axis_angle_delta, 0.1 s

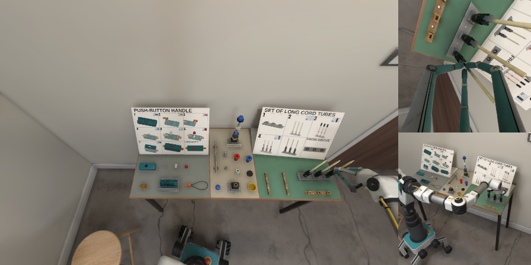R 674 -555 120, 49 16 -86, 82 26 52, 6, tips 0 -9 199, 8 5 200, -9 5 200. Base. Camera 143 10 1013, 51 17 -84, 32 -95 -1

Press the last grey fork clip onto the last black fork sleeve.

position: 0.0 -0.1 -0.7; gripper: 0.0; thumb: 0.0 0.5 0.0; index: -0.5 -0.3 0.0; middle: 0.5 -0.2 0.0
base: 0.0 0.0 0.0
